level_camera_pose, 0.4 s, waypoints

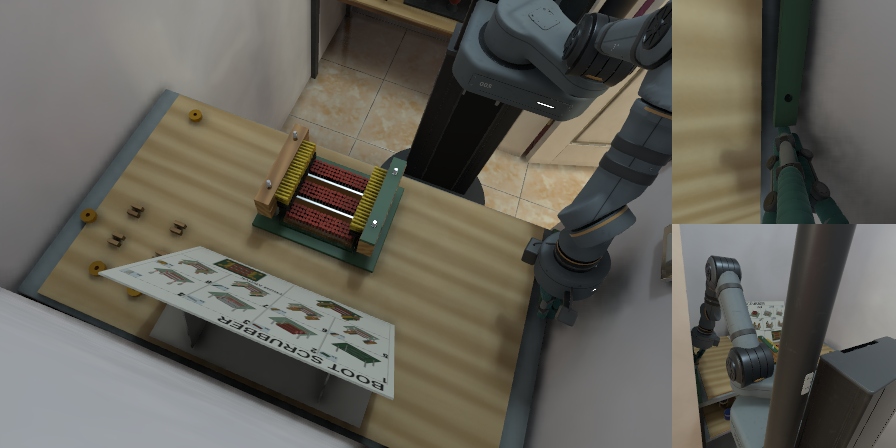R 450 796 184, 21 95 -23, 90 -10 41, 4. Base. Camera 838, 5 91 41, 100 -5 0
R613699296521595477590490541004 B500500500

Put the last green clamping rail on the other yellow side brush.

R613696297521595477590490542007
